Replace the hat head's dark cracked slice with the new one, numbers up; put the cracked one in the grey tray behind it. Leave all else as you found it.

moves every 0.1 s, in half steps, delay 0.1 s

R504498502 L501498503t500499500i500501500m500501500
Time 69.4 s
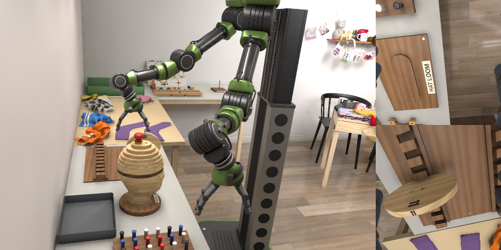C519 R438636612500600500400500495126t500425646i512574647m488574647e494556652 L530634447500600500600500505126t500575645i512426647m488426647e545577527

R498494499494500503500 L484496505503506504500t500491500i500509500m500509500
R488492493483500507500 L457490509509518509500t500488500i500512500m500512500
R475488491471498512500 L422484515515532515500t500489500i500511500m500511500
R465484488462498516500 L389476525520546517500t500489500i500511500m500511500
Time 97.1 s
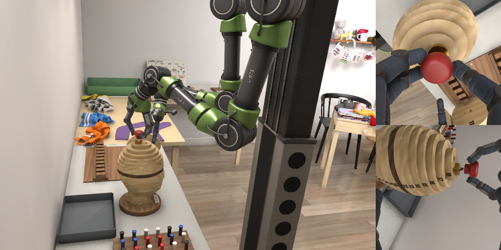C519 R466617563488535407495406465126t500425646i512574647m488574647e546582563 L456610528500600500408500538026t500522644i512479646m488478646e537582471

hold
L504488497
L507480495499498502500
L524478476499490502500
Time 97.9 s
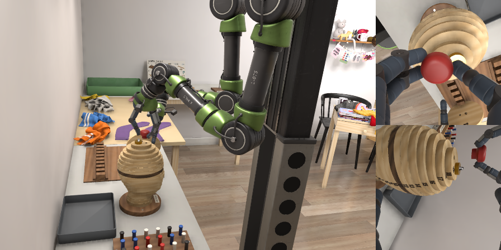C519 R466617563489535407495406465126t500425646i512574647m488574647e546582563 L464607522500600500403500524027t500522644i512479646m488478646e542582467

L593522457497448501500
L592524458498446499500t500483494i500513495m500516494
L591528460498446499500
L589550464498450499500t500480493i500515495m500518494
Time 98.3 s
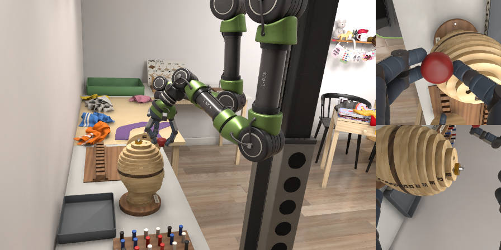C519 R466617563488535407495406465126t500425646i512574647m488574647e546582563 L481611514500600499400500491026t500522644i512479646m488478646e553583457

L587576469497456501500t500481493i500514495m500517494
L568610479498470499500t500483494i500513496m500516495
L545634492
L523650499
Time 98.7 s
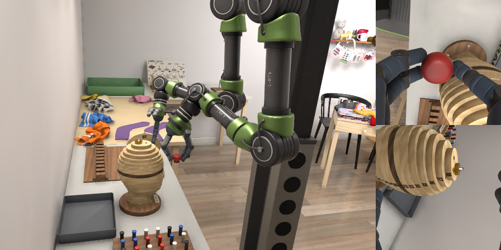C519 R466617563489535407495406465126t500425646i512574647m488574647e546582564 L494626509500600498406499467026t500522644i512479646m488478646e559581446

L511654501t500480493i500515495m500518494
L504654500t500478491i500517494m500520493
L502652501t500475489i500519492m500522491
L502648501i500519493
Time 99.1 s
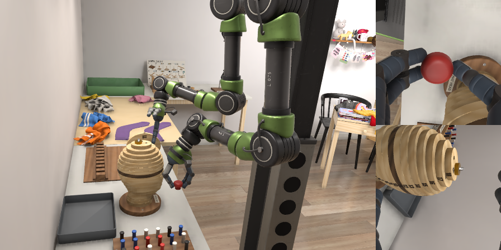C519 R466617563488535407495407465126t500425646i512574647m488574647e546582563 L496654509501600497406500466026t500522644i512479646m488478646e559581445

L503640499
L503612499
L504580497
L503548499
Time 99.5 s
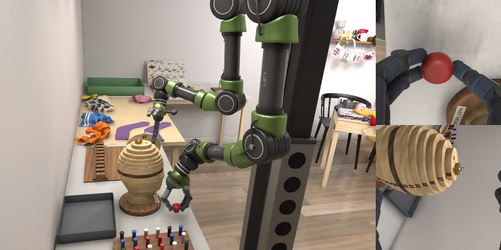C519 R466617563488536407495407465126t500425646i512574647m488574647e546582563 L496677509501600498406500466026t500522644i512479646m488478646e555582452

L503528499
L502514501t500478491i500517494m500520492
Lt500483494i500513496m500516494
hold
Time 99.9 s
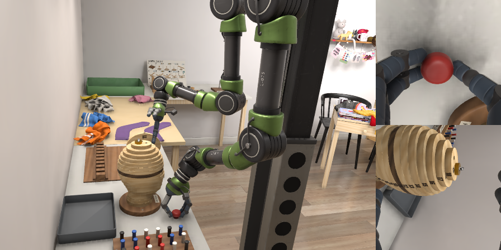C519 R466617563488535407495406465126t500425646i512574647m488574647e546582563 L496683509501600498406500466026t500522644i512479646m488478646e553583454

hold
hold
Rt500495498i500505498m500505498
Rt500486492i500515492m500515492
Rt500477485i500523486m500523486
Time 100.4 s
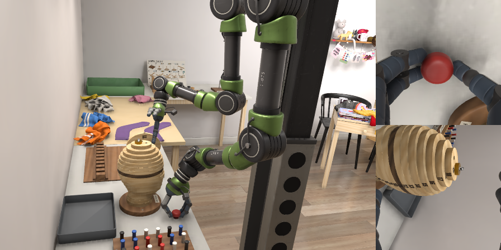C519 R466617563488535407495406465126t500423645i512576646m488576646e546582563 L496683509501600498406500466026t500522644i512479646m488478646e553583455

Rt500477483i500524484m500524484
hold
hold
hold
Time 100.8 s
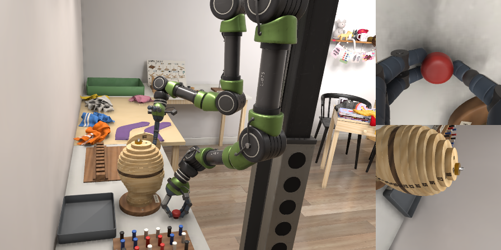C519 R466617563488535407495406465126t500400629i512601630m488601630e546582563 L496683509501600498406500466026t500522644i512479646m488478646e553583455

hold
Lt500487496i500510497m500512496
Lt500496499i500503499m500504499
Lt500501500i500499500m500499500
Lt500502500i500498500m500498500
L501500498t500503500i500497500m500497500
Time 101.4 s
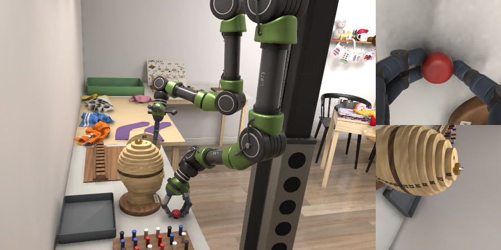C519 R466617563488535407495406465126t500400629i512602629m488602629e546582563 L496683509501600498406500466030t500524645i512478646m488477646e553583455

Lt500504500i500496500m500496500
Lt500510500i500489500m500490500
hold
hold
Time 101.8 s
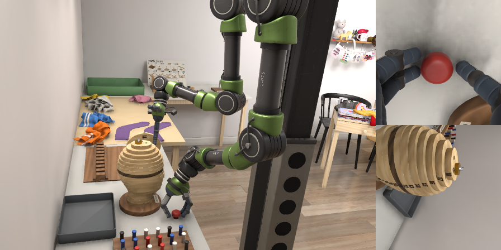C519 R466617563488535407495406465126t500400629i512602629m488602629e546582563 L496683509501600498406500466043t500531645i512471646m488470646e553583455

hold
R501500498 L503494499t500501501
R494502490503504499500 L503466499
R487506482504508500500 L501434498
